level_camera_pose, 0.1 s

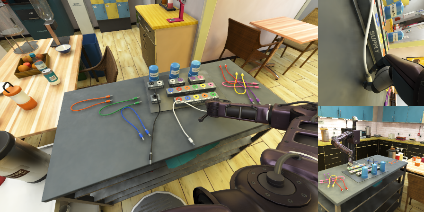R 302 566 441, 54 84 9, -17 0 99, 13, tips 13 22 104, 13 58 106, 5 36 62, -9 34 56, -18 32 50. Base. Head -20 50. Camera 578, 0 76 64, 100 0 0
R575641360554584509483500599013t500500500i500500500m500500500r500500500l500500500 B500500500 E500500

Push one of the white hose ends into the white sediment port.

R575642360554584509483500599009t500504500i500494499m500500499
